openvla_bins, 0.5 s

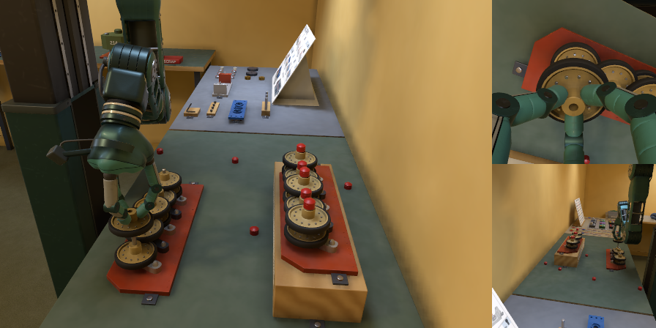R -200 81 657, -2 89 46, 19 -45 87, 15, tips 0 -15 152, 14 8 152, -14 8 153. Base. Camera 500, 2 -89 -46

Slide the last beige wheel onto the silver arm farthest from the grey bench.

128 129 131 128 128 128 1 128 128 128 128 128 128 128 128 128 128 128 128
